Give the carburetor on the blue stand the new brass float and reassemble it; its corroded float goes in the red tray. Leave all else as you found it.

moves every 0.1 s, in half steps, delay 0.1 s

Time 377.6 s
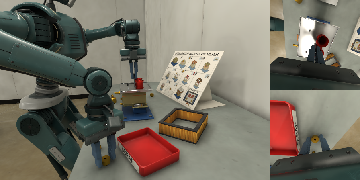C515 R479572338500600500428500430031e416482315 L499533429500600500600500509005e484469502

R502458506500500500491
R504448527500494500500
R507446553500488500500 L500500500
R511450579500484500500 L500482500
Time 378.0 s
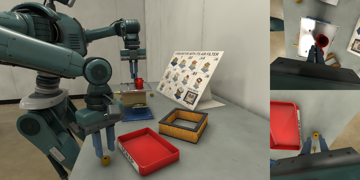C515 R479564341501600500429500429023e414482315 L499533429500600500600500509005e484469502

R512454596500482500500 L500462500
R511456605500480500500 L500436500
R512456609500478500500 L498424507
R512458606501478502500 L494434531
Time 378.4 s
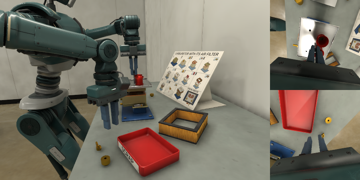C515 R482553363501600500441500419022e428482316 L499525429500600500600500509005e483464502

R515458607501478502500 L490456557
R515458607500480500500 L485478582
R513458608500480500500e611472544 L480488599e486486599
R514458605500478500500e610464555 L480494605500500500500e478488603
